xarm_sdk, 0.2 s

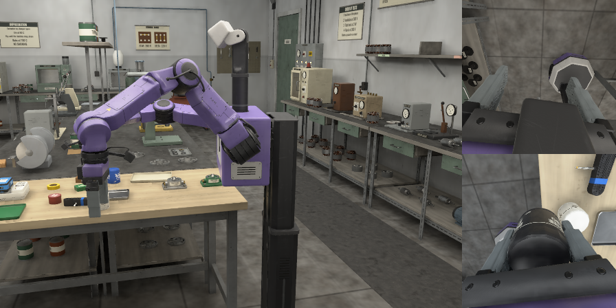R 667 -193 182, 0 0 -100, 26 -97 0, 69. L 484 475 291, 0 0 -100, 0 -100 0, 94. Base. Camera 230 1587 698, -9 -97 -24, -100 9 0
right.set_servo_cartesian([666.9, -192.8, 182.2, -179.8, -0.1, 15.1])
right.set_gripper_position(621)
left.set_servo_cartesian([484.1, 475.0, 290.9, 179.9, 0.0, 0.0])
left.set_gripper_position(850)
base.move(0.0, 0.0, 0.0)

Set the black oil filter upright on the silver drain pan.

right.set_servo_cartesian([653.0, -253.1, 180.1, -179.8, -0.1, 10.6])
right.set_gripper_position(530)
left.set_servo_cartesian([484.0, 474.4, 291.2, 180.0, 0.0, 0.0])
base.move(0.1, 0.0, 0.0)
